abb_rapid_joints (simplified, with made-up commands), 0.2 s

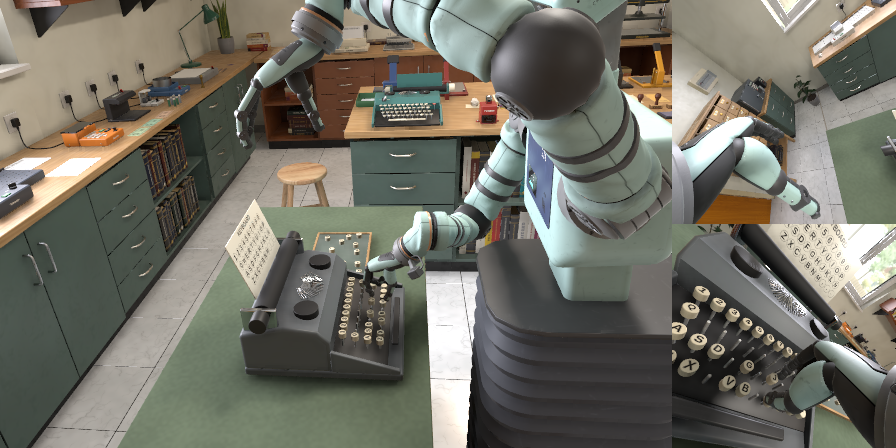R joints 24 13 -52 118 37 -140 125, 372 -55 81, 7 -2 -100, 94 -34 7, 11, tips 13 23 105, 13 56 105, 6 37 62. L joints 138 72 -99 97 134 -115 115, 469 241 544, 0 0 -100, -87 -50 0, 81, tips 13 10 103, 18 -89 104, 3 -90 105. Torso joints 320. Base. Camera 306 888 746, 14 -88 -46, -99 -12 -7
T_ROB_R: MoveAbsJ [23.5,12.7,-51.6,117.7,36.7,-140.2,124.8], v10, fine, tool0;
T_ROB_R: g_MoveTo 11.3;
T_ROB_R: Set_thumb [12.9,22.8,104.9];
T_ROB_R: Set_index [13.0,56.4,105.0];
T_ROB_R: Set_middle [5.6,37.0,62.4];
T_ROB_L: MoveAbsJ [138.0,71.7,-98.9,97.1,133.7,-114.9,114.9], v10, fine, tool0;
T_ROB_L: g_MoveTo 80.6;
T_ROB_L: Set_thumb [12.7,10.3,103.3];
T_ROB_L: Set_index [17.8,-89.0,104.3];
T_ROB_L: Set_middle [3.4,-89.5,105.2];
Set_torso [320.3];
Set_base [0.0,0.0,0.0];

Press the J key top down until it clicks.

T_ROB_R: MoveAbsJ [23.9,13.4,-52.9,116.1,35.6,-137.6,125.1], v50, fine, tool0;
T_ROB_R: g_MoveTo 11.5;
T_ROB_R: Set_thumb [12.7,23.0,104.9];
T_ROB_R: Set_index [12.9,56.4,105.0];
T_ROB_R: Set_middle [5.6,36.7,61.7];
Set_base [0.1,0.1,0.0];
